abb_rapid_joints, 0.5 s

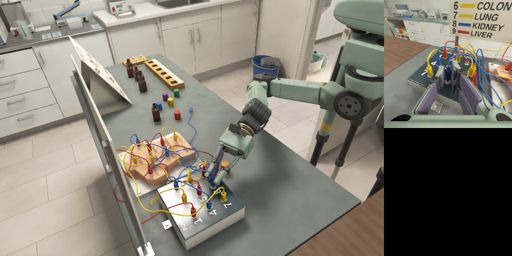R joints 81 79 -81 131 -130 43 38, 785 -19 87, 87 36 -34, 39 -92 2, 13. Torso joints 567. Base. Camera 1036 372 611, -35 -71 -60, -87 49 -7
MoveAbsJ [81.2,78.9,-80.5,131.1,-130.3,42.8,38.1], vmax, fine, tool0;
g_MoveTo 13.2;
Set_torso [567.5];
Set_base [0.0,0.0,0.0];

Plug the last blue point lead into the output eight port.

MoveAbsJ [81.5,78.4,-81.1,131.3,-130.7,42.7,37.8], vmax, fine, tool0;
g_MoveTo 6.0;
Set_base [0.0,0.2,0.0];
